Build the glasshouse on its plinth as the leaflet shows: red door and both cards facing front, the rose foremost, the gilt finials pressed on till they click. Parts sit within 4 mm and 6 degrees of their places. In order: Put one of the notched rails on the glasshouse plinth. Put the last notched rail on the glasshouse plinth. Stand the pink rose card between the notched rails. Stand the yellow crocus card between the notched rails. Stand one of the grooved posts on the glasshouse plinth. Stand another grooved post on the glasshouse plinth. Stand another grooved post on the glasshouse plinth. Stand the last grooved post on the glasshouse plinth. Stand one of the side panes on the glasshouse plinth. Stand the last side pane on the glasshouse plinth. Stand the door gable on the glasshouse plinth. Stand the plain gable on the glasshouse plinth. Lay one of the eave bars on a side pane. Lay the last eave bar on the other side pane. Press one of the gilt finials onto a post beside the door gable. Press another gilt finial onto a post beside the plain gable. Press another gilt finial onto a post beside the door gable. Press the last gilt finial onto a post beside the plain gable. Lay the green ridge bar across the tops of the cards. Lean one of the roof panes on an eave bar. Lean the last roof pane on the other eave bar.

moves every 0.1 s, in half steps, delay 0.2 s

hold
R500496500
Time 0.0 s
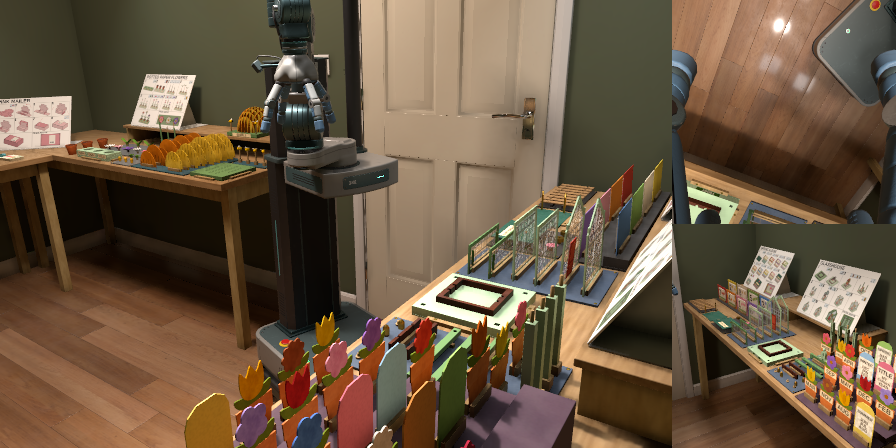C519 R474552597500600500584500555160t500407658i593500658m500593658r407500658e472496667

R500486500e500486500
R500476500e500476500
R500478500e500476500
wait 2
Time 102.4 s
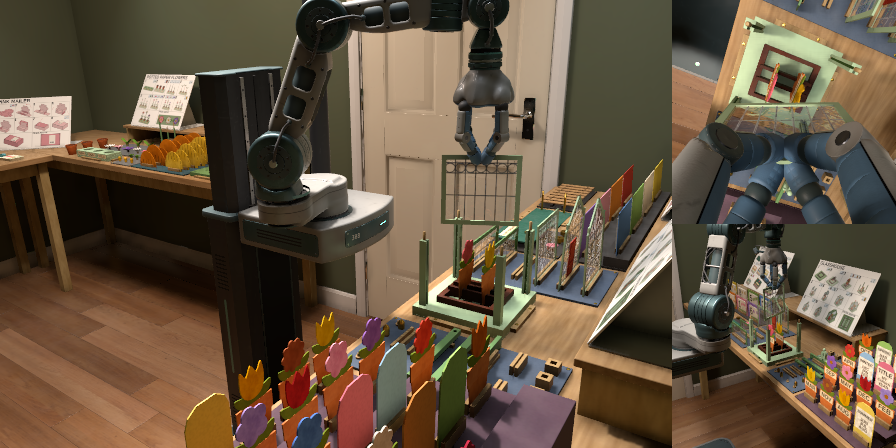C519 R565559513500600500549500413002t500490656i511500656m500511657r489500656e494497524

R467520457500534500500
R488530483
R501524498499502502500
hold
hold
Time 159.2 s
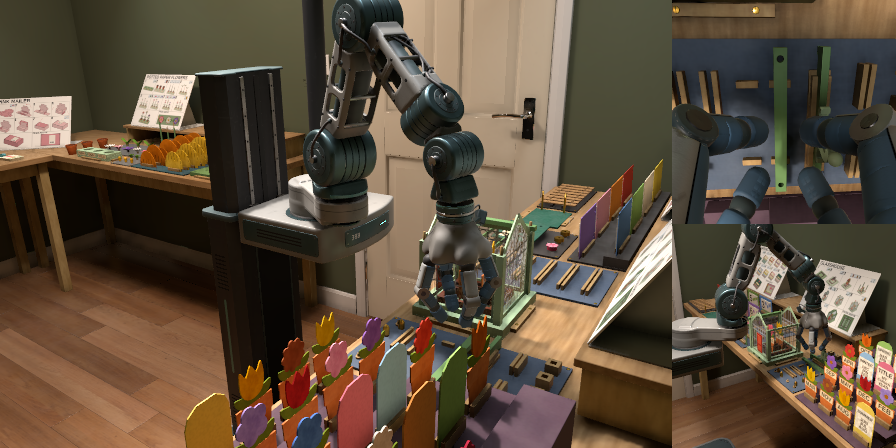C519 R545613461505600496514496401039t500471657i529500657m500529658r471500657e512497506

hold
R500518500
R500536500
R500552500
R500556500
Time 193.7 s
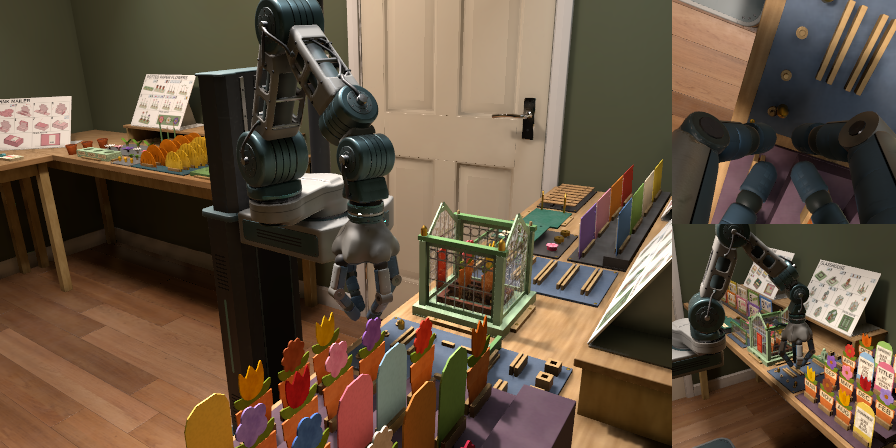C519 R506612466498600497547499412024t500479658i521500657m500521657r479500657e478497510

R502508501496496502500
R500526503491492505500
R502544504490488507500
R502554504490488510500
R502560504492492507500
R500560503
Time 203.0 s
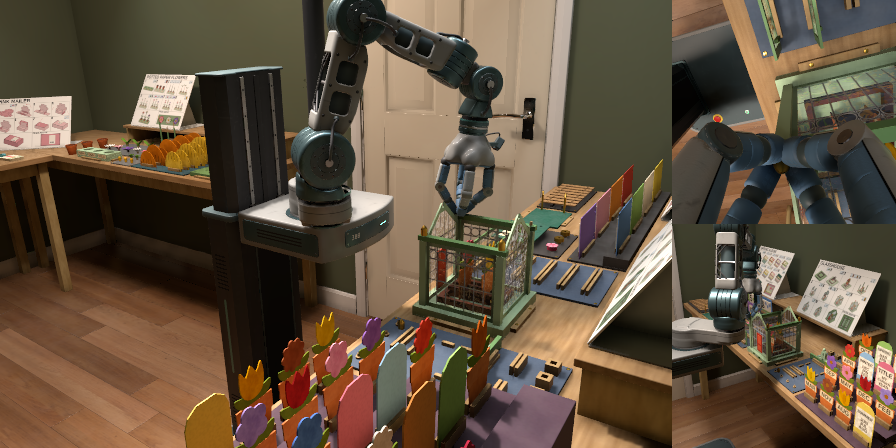C519 R562593540487599497488495401005t500490656i509500653m500514657r484500658e508495529

R498500499t500513493i483500491m500478487r526500485
R498498499t500511494i486500492m500480488r524500487
R498494499t500510495i487500493m500481490r522500488
R500490500t500506497i493500497m500488494r516500492
R500490500m500489494r515500492
Rt500506497i493500497r515500493
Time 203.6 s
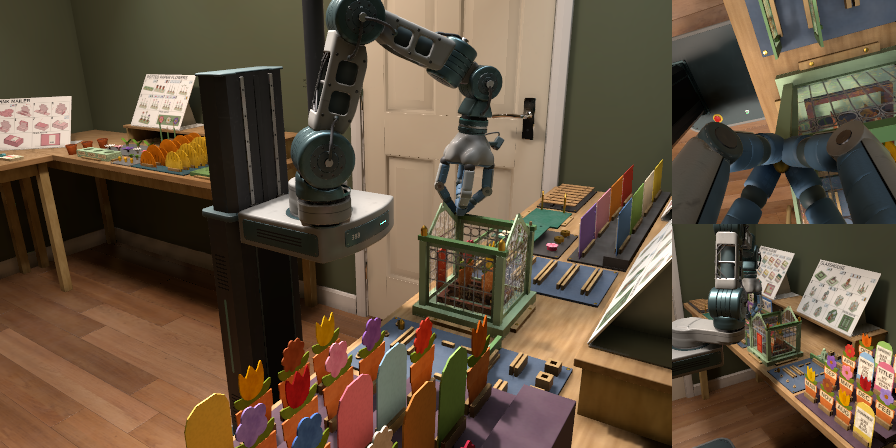C519 R562592540488599497488495401006t500490656i509500654m500515657r483500658e507495528

Rm500489494
Rt500505497
Rm500489495r515500493
R500502500
R500506500
R500510500
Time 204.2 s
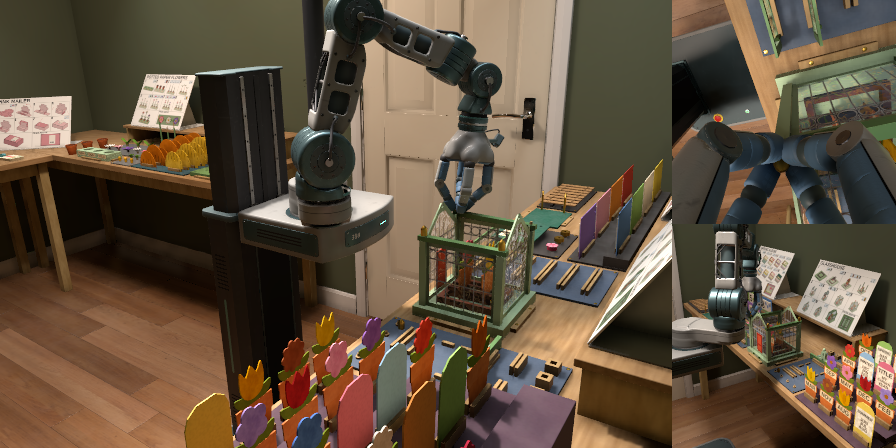C519 R562591540488599497488495401007t500489656i509500655m500515657r483500659e507494528

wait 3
Rt500503499i495500498m500493497r509500496
Rt500501499i499500499m500498499r502500499
Rt500498500i502500500m500502500r498500500
Rt500496500i504500500m500504500r497500500
Rt500493500i507500500m500506499r494500499
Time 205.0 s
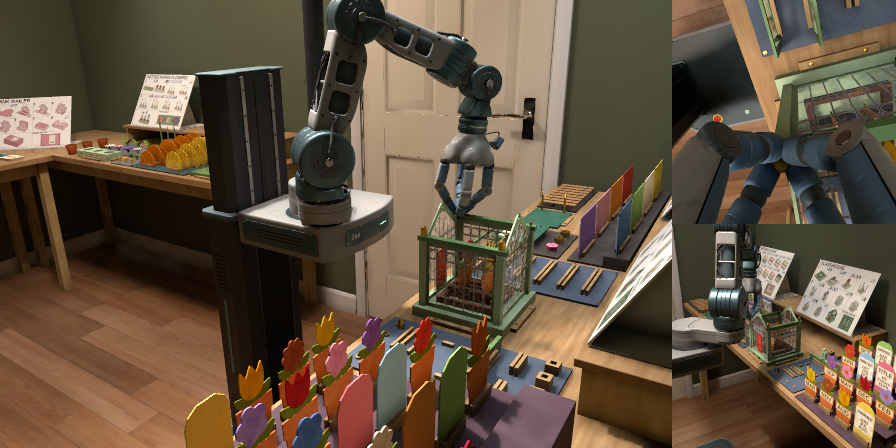C519 R562592540488599497488495401008t500488657i510500655m500516658r482500659e507495528

Rt500493501i510500502m500506500r496500499
Rt500495501i511500503m500503500r498500499
Ri511500503r501500499
R500502500t500498500i511500503
Ri510500504
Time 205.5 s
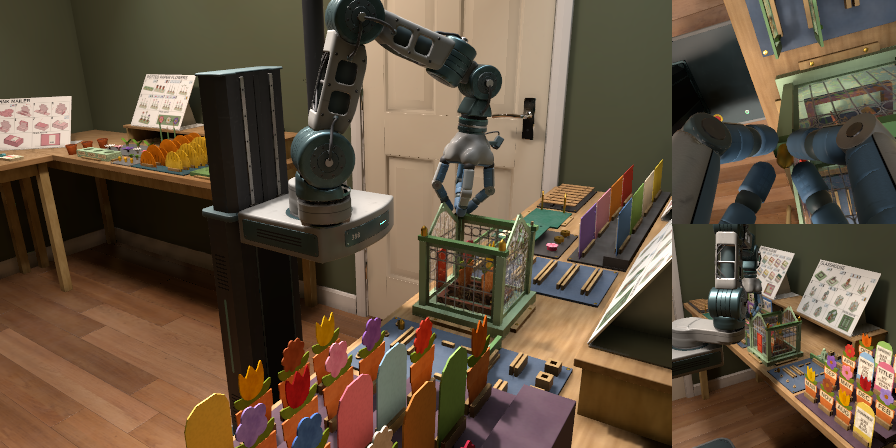C519 R562592540488599497488495401023t500480657i517500655m500522657r477500658e507495528

Ri509500504
Ri509500504
Ri509500504
Rt500497500i513500504m500503500r497500500
R500490500t500485500i527500503m500515500r485500500
R500470497t500478500i539500501m500522500r478500500
R490446487502488501500i528500499
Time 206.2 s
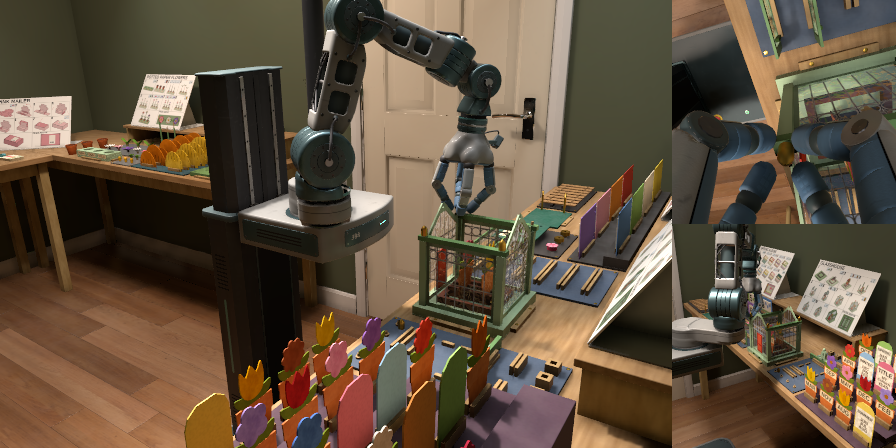C519 R562592540488599497488495401025t500478657i521500656m500522658r478500658e507494528

R474430472503470500500t500490500i505500499
R453438449504446498500i492500499
R435458430504426498500
R424478419506416499500
R422486415507412498500i497500500
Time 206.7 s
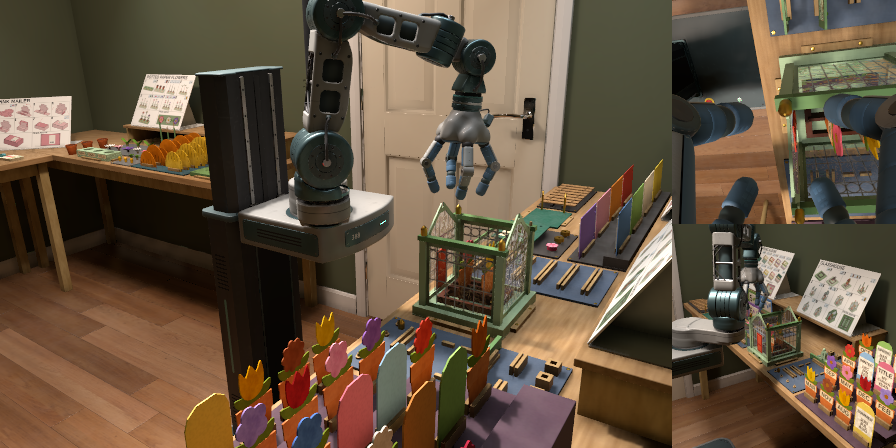C519 R557579535490599496509497400069t500456657i551500658m500544658r456500658e496492526

R420490413507410498500
R420492413504410498500
R422498415504410498500
R423508416504410498500
R428530419504416498500
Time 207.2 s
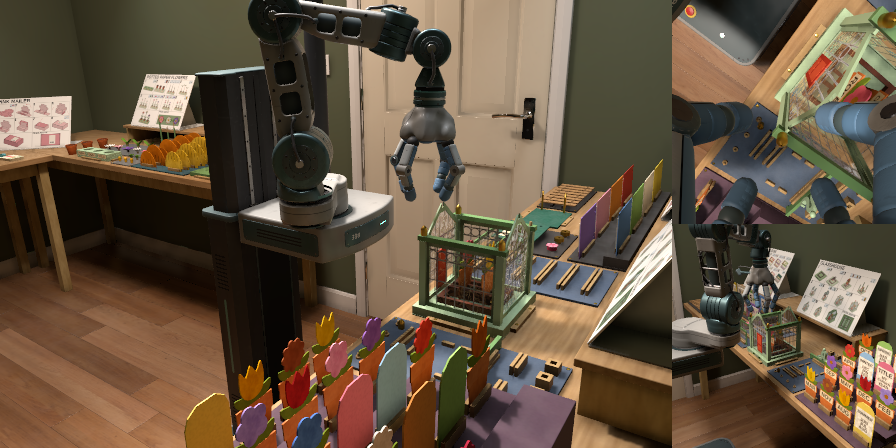C519 R537574513496600496577501436070t500456657i545500657m500544658r456500658e470493525

R435556430504428498500
R453582449503446500500
R472600468502466501500
R488610483500484500500
R496616495e554506456
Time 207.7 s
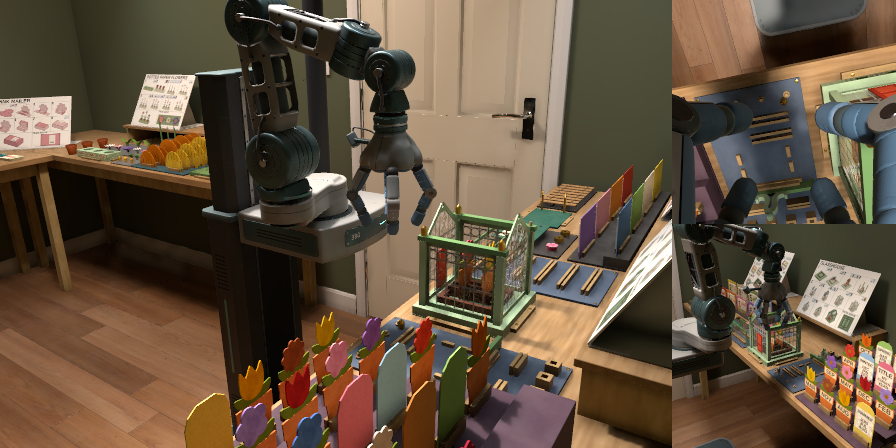C519 R520585495500600500600500498070t500456657i544500657m500544658r456500658e463492531

R500614500e559516452
R498610503e563524455
R502590501e558526461
R502566501e545522471
R502538501e526514482
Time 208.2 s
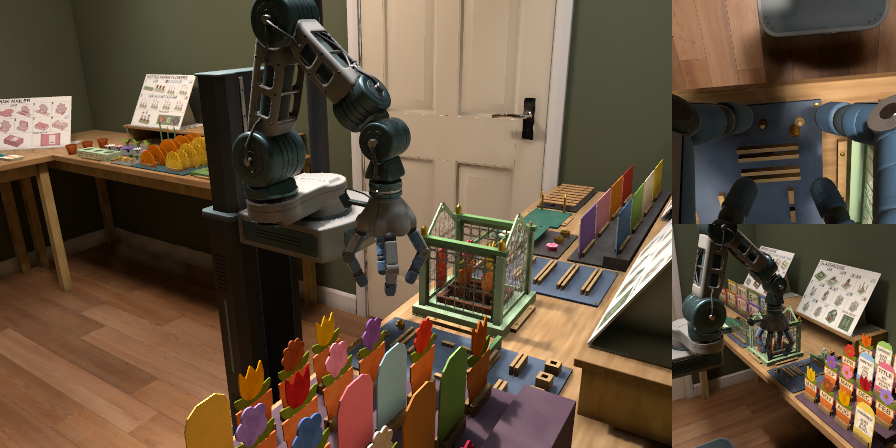C519 R518613493500600501600500506070t500456657i544500657m500544658r456500658e478495520

hold
R500502500
hold
hold
R500514500
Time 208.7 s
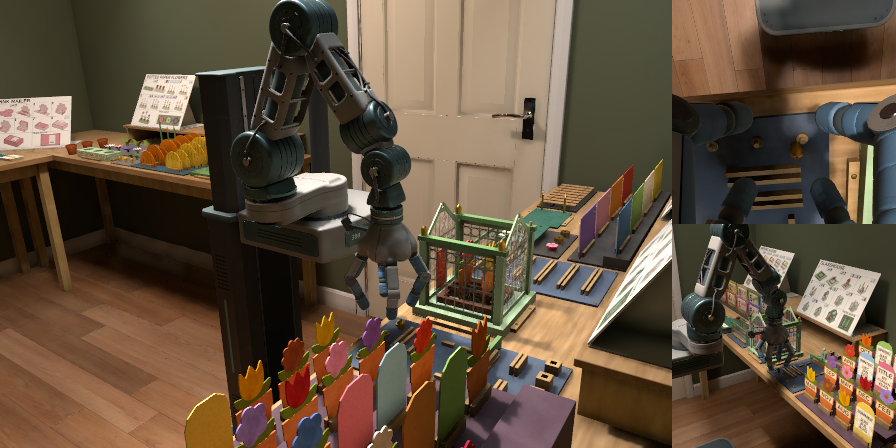C519 R518623493500600500600500505070t500456657i544500657m500544658r456500658e484498516

R498530499
R498538499
R498538499
R497530500
R500522500
